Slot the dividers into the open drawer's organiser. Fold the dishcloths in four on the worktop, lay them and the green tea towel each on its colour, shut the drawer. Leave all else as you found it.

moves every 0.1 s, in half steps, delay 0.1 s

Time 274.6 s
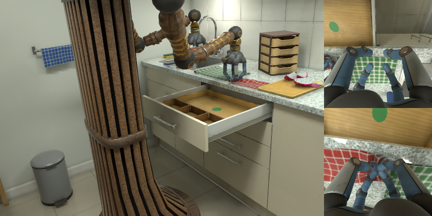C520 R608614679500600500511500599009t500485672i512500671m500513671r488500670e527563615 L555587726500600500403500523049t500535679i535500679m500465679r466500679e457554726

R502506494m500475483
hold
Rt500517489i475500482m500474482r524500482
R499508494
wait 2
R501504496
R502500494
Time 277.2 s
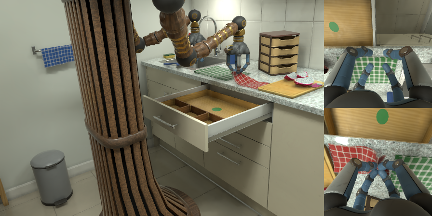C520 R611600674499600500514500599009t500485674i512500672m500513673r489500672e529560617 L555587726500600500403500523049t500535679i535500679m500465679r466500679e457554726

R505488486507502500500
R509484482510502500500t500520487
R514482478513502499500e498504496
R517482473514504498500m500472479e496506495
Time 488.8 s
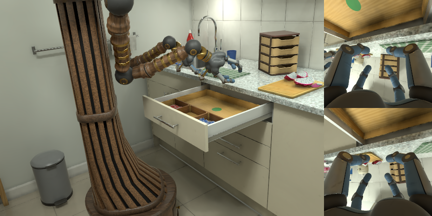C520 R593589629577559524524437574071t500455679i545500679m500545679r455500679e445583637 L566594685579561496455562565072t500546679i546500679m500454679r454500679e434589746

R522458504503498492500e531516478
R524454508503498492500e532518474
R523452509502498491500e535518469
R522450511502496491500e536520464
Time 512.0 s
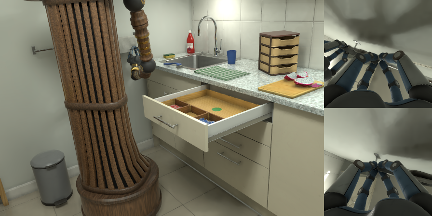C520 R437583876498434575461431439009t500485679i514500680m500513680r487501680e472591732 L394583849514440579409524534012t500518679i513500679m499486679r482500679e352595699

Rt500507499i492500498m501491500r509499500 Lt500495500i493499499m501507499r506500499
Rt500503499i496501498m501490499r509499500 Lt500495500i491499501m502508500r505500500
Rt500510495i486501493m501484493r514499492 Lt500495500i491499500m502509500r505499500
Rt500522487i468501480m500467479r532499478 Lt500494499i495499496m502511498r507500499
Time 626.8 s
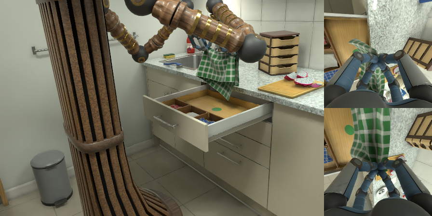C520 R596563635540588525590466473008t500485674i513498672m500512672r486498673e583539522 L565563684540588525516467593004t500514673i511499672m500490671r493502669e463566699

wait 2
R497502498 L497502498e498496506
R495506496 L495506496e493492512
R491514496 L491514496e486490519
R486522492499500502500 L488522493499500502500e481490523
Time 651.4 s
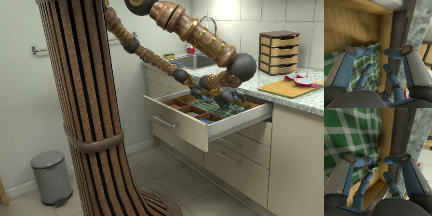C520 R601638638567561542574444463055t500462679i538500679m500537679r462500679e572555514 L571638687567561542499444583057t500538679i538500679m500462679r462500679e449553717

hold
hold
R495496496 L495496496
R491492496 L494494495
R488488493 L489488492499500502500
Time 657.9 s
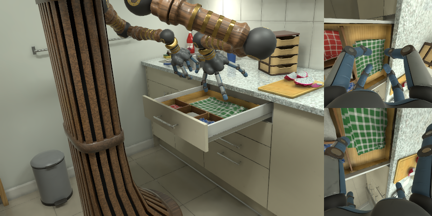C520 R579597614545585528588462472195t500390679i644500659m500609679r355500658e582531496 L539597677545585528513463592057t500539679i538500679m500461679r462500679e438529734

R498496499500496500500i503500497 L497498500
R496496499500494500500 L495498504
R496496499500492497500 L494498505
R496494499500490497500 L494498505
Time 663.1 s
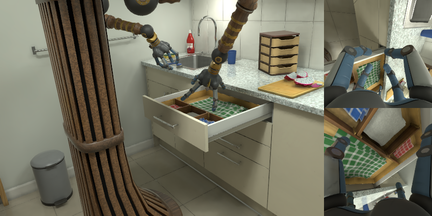C520 R552622636474586544458449575195t500390679i644500660m500609679r354500657e593474553 L512590722548582530512460591057t500539679i538500679m500461679r462500679e384503736

R498520499500494497500e499522512 L497496500
R500512497e498510513
R498506496e498504509 L498498499
R497500498500498500500e499504504 L498498499
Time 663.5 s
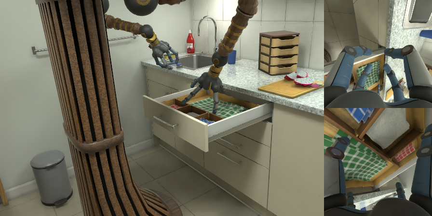C520 R552625636474587543455450574195t500390679i644500660m500609679r354500657e593478553 L512590722549582530512460591057t500539679i538500679m500461679r462500679e384502736

Re497500510
R500498497
hold
hold
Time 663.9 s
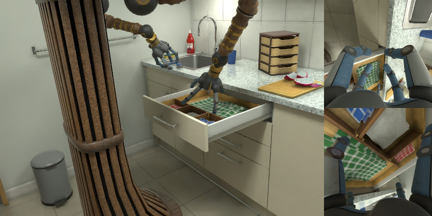C520 R552625636473587542454450574195t500390679i644500660m500609679r354500657e593478553 L511590722549582530512460591057t500539679i538500679m500461679r462500679e384502736

hold
hold
R499500494 L501498496
hold
R498500496
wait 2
R498500496
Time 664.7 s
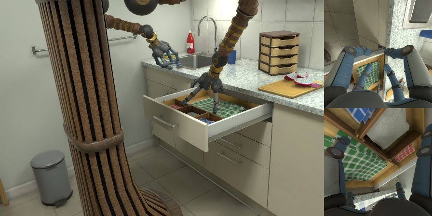C520 R552626636473587542454450574195t500390679i644500660m500609679r354500657e594478552 L512590722549582530512460591057t500539679i538500679m500461679r462500679e384503736

R498504496
R498508499
R498510499
R498512499
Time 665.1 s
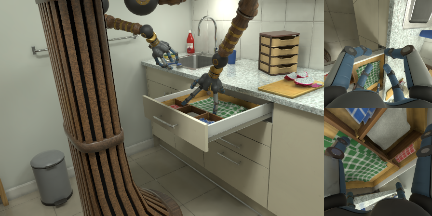C520 R552627636473587542455450574195t500390679i644500660m500609679r354500657e594479552 L512590722549582530512460591057t500539679i538500679m500461679r462500679e384503736

R497512498
R497512498
R498510496
R500510497
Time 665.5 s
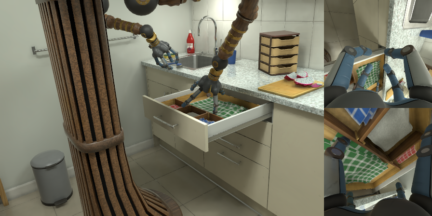C520 R552630636473587542454450574195t500390679i644500660m500609679r354500657e594482553 L512590722549582530512460591057t500539679i538500679m500461679r462500679e384503736

R498510499
R497510498
R497506498
hold
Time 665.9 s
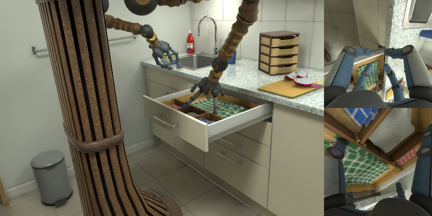C520 R552632636473587542454450574195t500390679i644500660m500609679r354500657e594485552 L512590722549582530512460591057t500539679i538500679m500461679r462500679e384503736

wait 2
R498500496
R498502496
R500504497
R500504497
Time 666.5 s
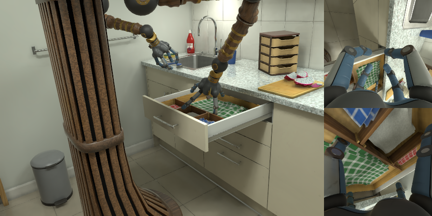C520 R552633636473587542455450574195t500390679i644500660m500609679r354500657e594486552 L512590722549582530512460591057t500539679i538500679m500461679r462500679e384503736

R500504497
R500504497
hold
hold
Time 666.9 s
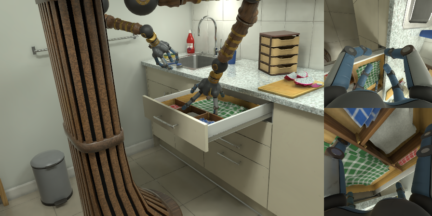C520 R552633636474587542454451574195t500391679i644500660m500609679r354500657e594486553 L512590722549582530512460591057t500539679i538500679m500461679r462500679e384503736

hold
Rt500499499
R497504498
R498504496
R502502494
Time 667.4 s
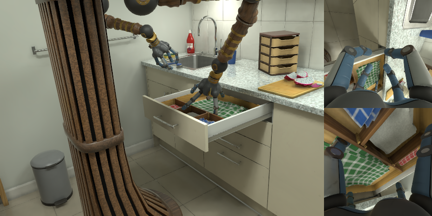C520 R552634636474587542454451574195t500391679i644500660m500609679r354500657e594486553 L512590722549582530512460591057t500539679i538500679m500461679r462500679e384503736

R506502492t500498500
R506502492
R506502492
R507504490t500496499
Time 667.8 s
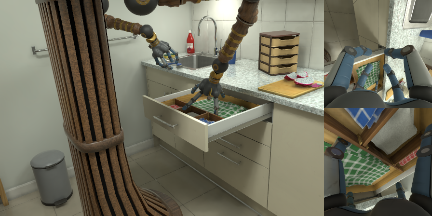C520 R553634636474587542454451574195t500393680i644500660m500609679r354500657e594485553 L512590722549582530512460591057t500539679i538500679m500461679r462500679e384503736

R507504490
R507504490t500495498
R507504490t500494498
R507504490t500494497
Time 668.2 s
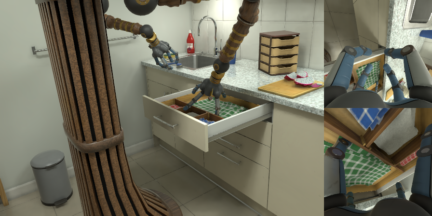C520 R555634634474587541454451574195t500393680i644500660m500609679r354500657e594486551 L512590722549582530512460591057t500539679i538500679m500461679r462500679e384503736

R507502490t500493497
R505504489
R505504489
hold
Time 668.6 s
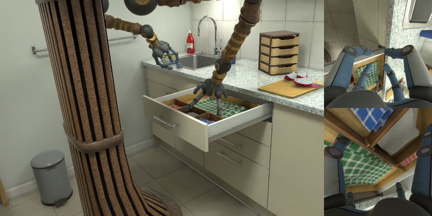C520 R556634633474587541454451574195t500390678i644500660m500609679r354500657e595486548 L512590722549582530512460591057t500539679i538500679m500461679r462500679e384503736

hold
hold
Rt500496499
hold
R499504494
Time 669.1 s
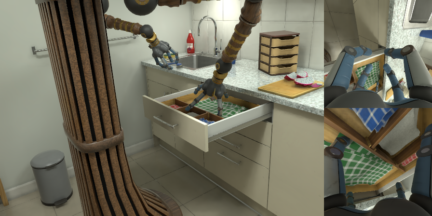C520 R557634633474587541454451574195t500390679i644500660m500609679r354500657e595486548 L512590722549582530512460591057t500539679i538500679m500461679r462500679e384503736

R503504492
R504504491
R503504492
R503504492
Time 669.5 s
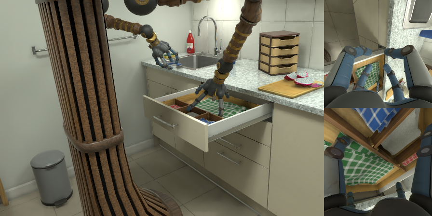C520 R559634632474587541454451575195t500390679i644500660m500609679r354500657e595485549 L512590722549582530512460591057t500539679i538500679m500461679r462500679e384503736

R502504491
R503502490
R504504491
R503504492
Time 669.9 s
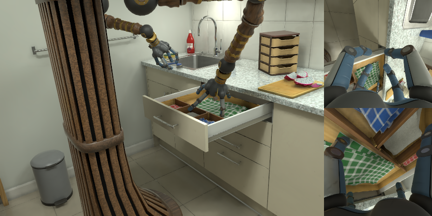C520 R560634631474587541454451574195t500390679i644500660m500609679r354500657e595487545 L512590722549582530512460591057t500539679i538500679m500461679r462500679e384503736

R503504492
R506504492 L500498497
R506504492
R506504492t500497499
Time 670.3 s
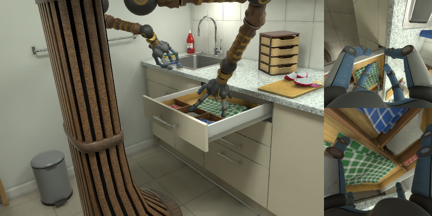C520 R562634630474587541454451574195t500390679i644500660m500609679r354500657e596489540 L512590722549582530512460591057t500539679i538500679m500461679r462500679e384503736

R506504492
R505504494
hold
hold
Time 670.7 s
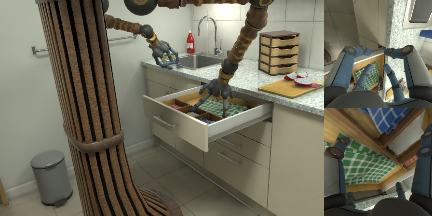C520 R564634629474587541454451575195t500390679i644500660m500609679r354500657e596491536 L512590722549582530512460591057t500539679i538500679m500461679r462500679e384503736

hold
R495498496
R495490496e501520468
R495478496e501520454
R495466494t500501500e501512451
R494458495t500503501e500510453
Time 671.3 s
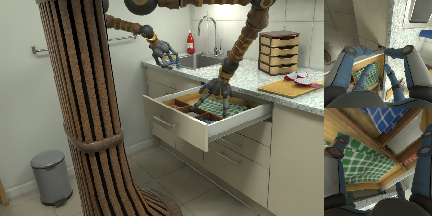C520 R563632629474587542454450574195t500387678i644500660m500609679r354500657e596492532 L512590722549582530512460591057t500539679i538500679m500461679r462500679e384503736

R494456495e499508450
R492458494e498510452
R490460493e497512453
R489460495e496514458
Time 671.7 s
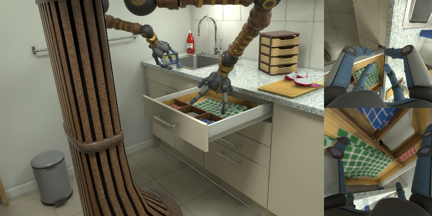C520 R562622628474587542454450574195t500390679i644500660m500609679r354500657e596492522 L512590722549582530512460591057t500539679i538500679m500461679r462500679e384503736

R490460493
R487458491
R486458492
R486462492
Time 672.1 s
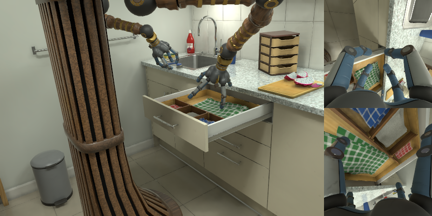C520 R560614627474587542454450574195t500390679i644500660m500609679r354500657e595490515 L512590722549582530512460591057t500539679i538500679m500461679r462500679e384503736

R487466491
R489474492
R492484494
R495492496
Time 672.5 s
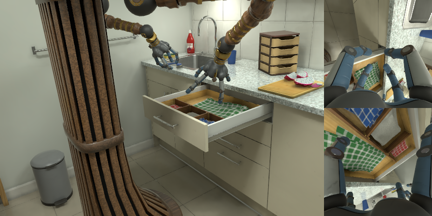C520 R558606626474587542454450574195t500390679i644500660m500609679r354500657e595485513 L512590722549582530512460591057t500539679i538500679m500461679r462500679e384503736

Re501496506
hold
hold
R500500497
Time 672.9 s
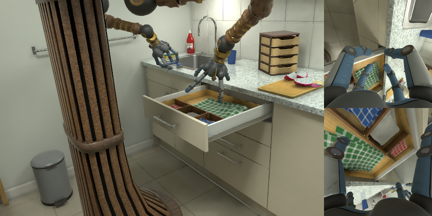C520 R557605626473587542455450574195t500390679i644500660m500609679r354500657e595484513 L512590722549582530512459591057t500539679i538500679m500461679r462500679e384503736

R504498495500496500500
R509500494501492498500
R514502495501490498500
R516504495500486500500
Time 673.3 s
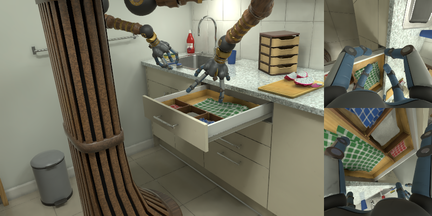C520 R559605625473587542452450572195t500390679i644500660m500609679r354500657e595484512 L512590722549582530512460591057t500539679i538500679m500461679r462500679e384503736

R518506493500484500500e499524494
R518508493500482500500e500524497
R518510493500482500500e499530494
R516514495500482500500e498538499
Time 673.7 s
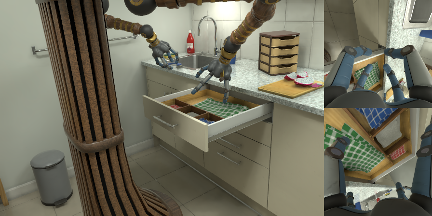C520 R562607624468587538444450566195t500390679i644500660m500609679r354500657e595488511 L512590722549582530512460591057t500539679i538500679m500461679r462500679e384503736

R515516496500482500500e499536502
R516518495500482500500e498536506
R512522494500482500500e498534509
R512520497500484500500
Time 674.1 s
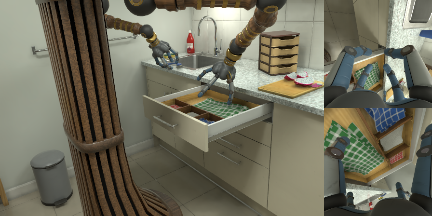C520 R566611623462587533435450557195t500390679i644500660m500609679r354500657e594496511 L512590722549582530512460591057t500539679i538500679m500461679r462500679e384503736

R510522497500484500500
R510524497501482498500
R507526498501482498500
R506528499500488500500
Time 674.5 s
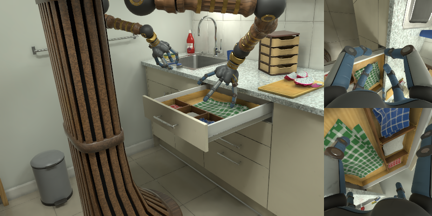C520 R568616623458586528428450548195t500390679i644500660m500609679r354500657e594502513 L512590722549582530512460591057t500539679i538500679m500461679r462500679e384503736

R504532498e499522519
R504538498
R504542498
R502542497
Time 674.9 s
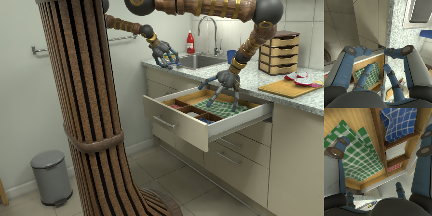C520 R570623623456586526426449544195t500390679i644500660m500609679r354500657e594508516 L512590722549582530512460591057t500539679i538500679m500461679r462500679e384503736

R500536497
R500524497
R500512497
R501504498
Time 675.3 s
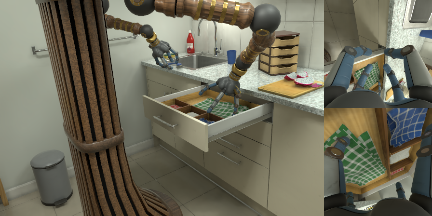C520 R570632623456586526426449544195t500390679i644500660m500609679r354500657e592515517 L512590722549582530512460591057t500539679i538500679m500461679r462500679e384503736

hold
hold
hold
R500500497
R500502497
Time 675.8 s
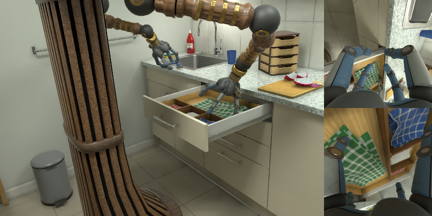C520 R570632623457586526426450544195t500390679i644500660m500609679r354500657e592515517 L512590722549582530512460591057t500539679i538500679m500461679r462500679e384503736

hold
R498502499
R498504499
R500504497
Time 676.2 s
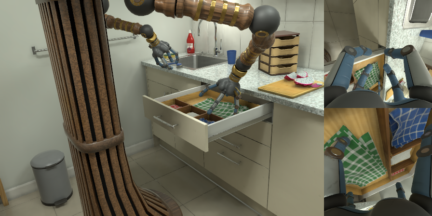C520 R570633623457586526426450544195t500390679i644500660m500609679r354500657e592515517 L512590722549582530512460591057t500539679i538500679m500461679r462500679e384503736

R498504496500498500500
hold
R498502499
hold
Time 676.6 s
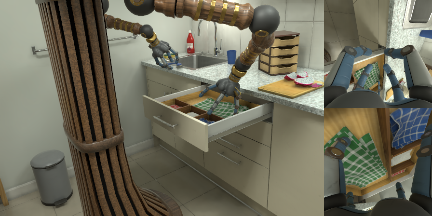C520 R570633623458587525425451544195t500391679i644500660m500609679r354500657e592515518 L512590722549582530512460591057t500539679i538500679m500461679r462500679e384503736

hold
Rt500498499
R495502496
R491502496
R489502495
R489502495
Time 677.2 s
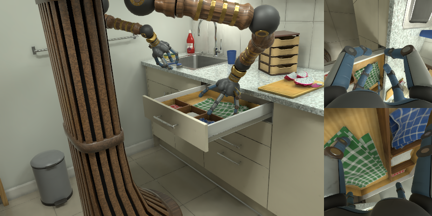C520 R570633623458587525425451544195t500390678i644500660m500609679r354500657e592515518 L512590722549582530512460591057t500539679i538500679m500461679r462500679e384503736

R489502492
R489502492
R488504493t500500501
R488502493
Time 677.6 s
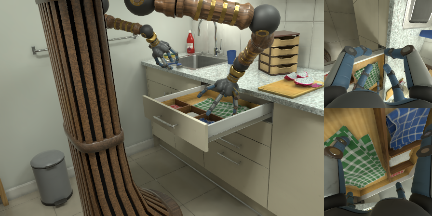C520 R568633622458587525424451543195t500389678i644500660m500609679r354500657e592514517 L512590722549582530512460591057t500539679i538500679m500461679r462500679e384503736

R486502492t500501501
R488504493
R488504493t500502501
R486504492
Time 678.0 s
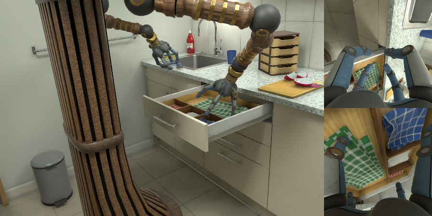C520 R566633621458587525424452543195t500389679i644500660m500609679r354500657e592514516 L512590722549582530512460591057t500539679i538500679m500461679r462500679e384503736

R486504492
R486504492t500502500
R488504493t500502500
R488504493
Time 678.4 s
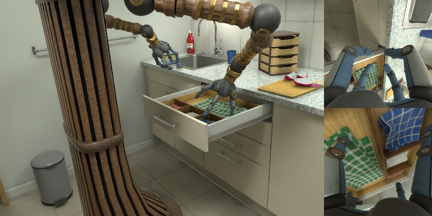C520 R564633620459588525424452543195t500390679i644500660m500609679r354500657e592514516 L512590722549582530512460591057t500539679i538500679m500461679r462500679e384503736

R486504492
R486502492
R488502493
hold
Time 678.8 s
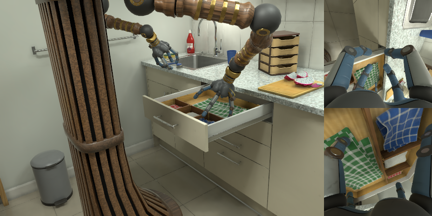C520 R562633619458587525424452543195t500391679i644500660m500609679r354500657e592514515 L512590722549582530512460591057t500539679i538500679m500461679r462500679e384503736

hold
hold
R497498498
R497492498
R497480498
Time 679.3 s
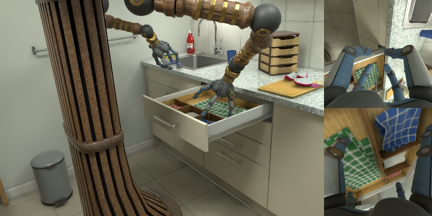C520 R562633619458587525424451543195t500391679i644500660m500609679r354500657e592514515 L512590722549582530512460591057t500539679i538500679m500461679r462500679e384503736

R497468498
R497462498500502500500t500499500e505474496
R497458498498504499500e507466500
R496456495497504498500e507464498
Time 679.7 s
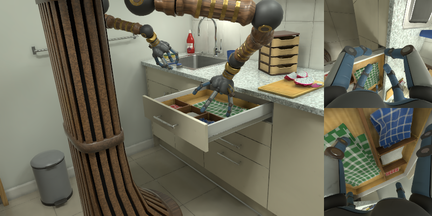C520 R561626619458587525425451544195t500391679i644500660m500609679r354500657e593510513 L512590722549582530512459591057t500539679i538500679m500461679r462500679e384503736

R493458492498504496500e507460498
R489458492498506496500e506456495
R484458488497506498500e505458496
R481460486497506498500e504462495
